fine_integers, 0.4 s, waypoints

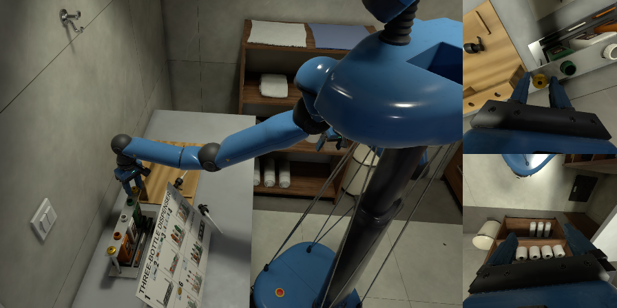R 250 -230 959, 24 -2 -97, 45 89 9, 94. L 551 598 988, -1 0 -100, -20 98 0, 40. Base. Camera -352 888 1979, 56 -49 -67, -64 -77 2
25032,-23020,95870,6876,28192,558,9400,55050,59840,98815,3067,-31130,0,3960,0,0,0

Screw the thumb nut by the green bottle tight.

25043,-23041,95862,6876,28190,562,9400,55022,59815,98745,13008,-28615,-62,3960,1,0,0
